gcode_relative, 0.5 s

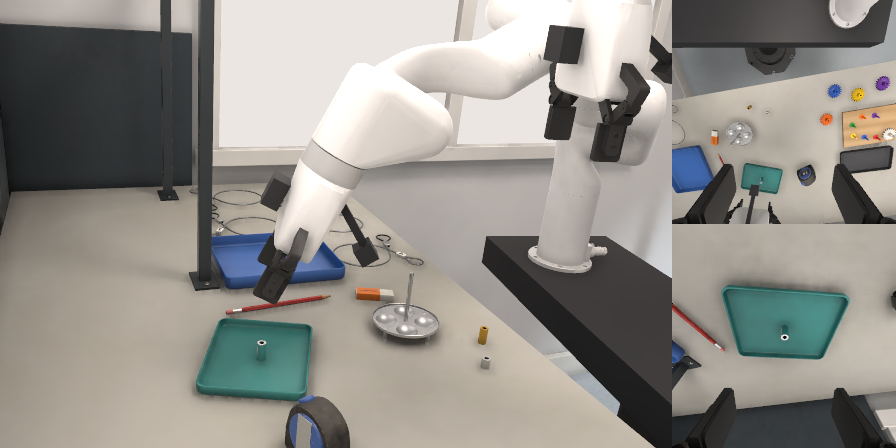R 698 29 129, 42 -6 -91, 14 99 0, 89. L 370 128 336, 0 0 -100, 0 100 0, 89. Camera 789 765 474, -21 -91 -35, -98 20 8

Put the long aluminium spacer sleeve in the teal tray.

T1 G91 G1 X0.1 Y-0.3 Z0.3
